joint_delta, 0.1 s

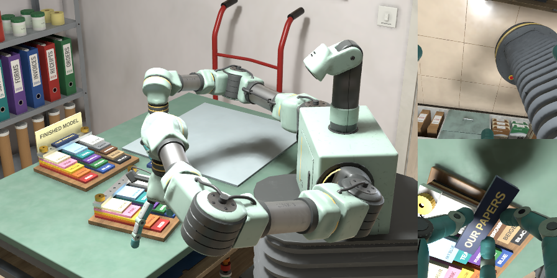R joints 87 63 -76 101 -135 127 20, 472 -389 956, 1 -1 -100, -88 47 -2, 33, tips 0 -26 147, 21 12 146, -21 13 146. L joints 108 37 -85 112 -113 122 -55, 428 150 1049, 0 0 -100, 0 -100 0, 142, tips 0 82 147, 71 -41 147, -71 -41 147. Torso joints 313. Base. Camera 369 1353 1840, -2 -90 -43, -100 3 -1

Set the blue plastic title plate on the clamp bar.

R516376481365483486478484t500508497i500496499m500496499 L500500501501500500500500 B500500500
